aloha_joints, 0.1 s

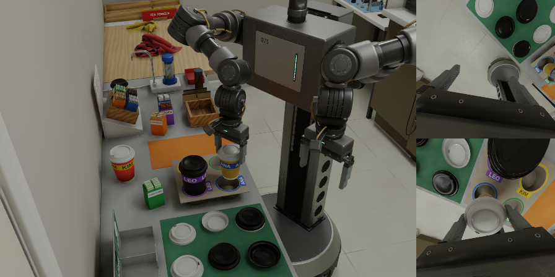R joints 112 -13 -110 92 -64 21 6, 440 81 159, 0 0 -100, 17 -99 0, 83. L joints -30 132 33 117 -69 29 145, 435 416 282, 0 0 -100, 0 -100 0, 110. Torso joints 715. Base. Camera 1168 841 955, -53 -63 -57, -75 66 -3
[-0.517, 2.298, 0.576, 2.042, -1.199, 0.508, 2.531, 1.00, 1.956, -0.234, -1.928, 1.602, -1.112, 0.365, 0.108, 0.75, 0.715, 0.000, 0.000, 0.000]

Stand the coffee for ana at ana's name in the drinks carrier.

[-0.518, 2.298, 0.576, 2.042, -1.199, 0.508, 2.531, 1.00, 1.947, -0.237, -1.938, 1.587, -1.108, 0.363, 0.097, 0.73, 0.715, 0.000, 0.000, 0.000]
